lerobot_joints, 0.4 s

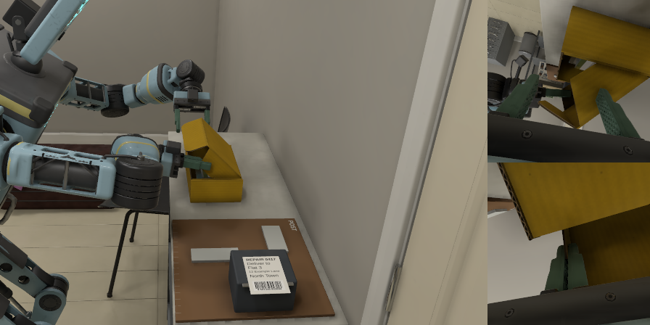R joints 115 13 -104 116 1 -103 109, 560 -6 108, 99 -2 -16, 3 100 8, 2. L joints 78 46 -27 97 108 -86 -48, 529 211 123, 3 -82 -57, 100 5 -3, 76. Torso joints 373. Base. Camera 467 -1238 717, 14 89 -43, 99 -12 8
{"right_j1.pos": 114.9, "right_j2.pos": 13.2, "right_j3.pos": -104.4, "right_j4.pos": 115.7, "right_j5.pos": 1.4, "right_j6.pos": -102.8, "right_j7.pos": 108.9, "right_grip.pos": 2, "left_j1.pos": 77.6, "left_j2.pos": 46.3, "left_j3.pos": -27.2, "left_j4.pos": 96.6, "left_j5.pos": 107.9, "left_j6.pos": -86.3, "left_j7.pos": -48.0, "left_grip.pos": 69, "t1.pos": 373.2, "forward.pos": 0.0, "left.pos": 0.0, "turn_left.pos": 0.0}

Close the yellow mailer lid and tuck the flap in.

{"right_j1.pos": 114.6, "right_j2.pos": 13.5, "right_j3.pos": -105.8, "right_j4.pos": 116.0, "right_j5.pos": -0.5, "right_j6.pos": -101.5, "right_j7.pos": 109.1, "right_grip.pos": 0, "left_j1.pos": 93.3, "left_j2.pos": 37.8, "left_j3.pos": -34.0, "left_j4.pos": 74.8, "left_j5.pos": 112.1, "left_j6.pos": -100.7, "left_j7.pos": -34.0, "left_grip.pos": 76, "t1.pos": 373.1, "forward.pos": 0.1, "left.pos": 0.1, "turn_left.pos": 0.0}
